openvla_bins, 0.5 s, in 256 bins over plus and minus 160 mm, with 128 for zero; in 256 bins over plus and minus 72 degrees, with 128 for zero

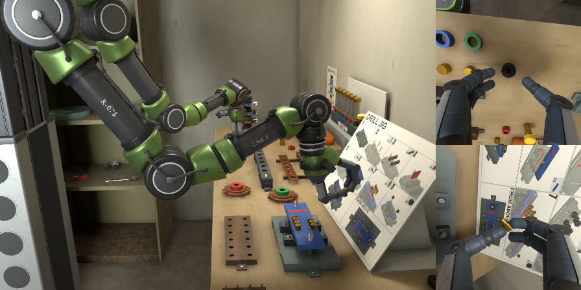R 316 113 968, 70 62 34, 64 -76 7, 3, tips 0 -12 129, 12 10 131, -12 6 129. L 81 -23 1711, 5 96 29, 0 -29 96, 45, tips 0 32 145, 12 -31 147, -12 -31 147. Base. Camera 531, -4 -96 -29

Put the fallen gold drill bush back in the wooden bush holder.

96 129 133 170 168 159 1 128 128 128 128 128 128 128 128 128 128 128 128 128 128 128 93 128 128 128 128 128 128 128 128 128 128 128 128
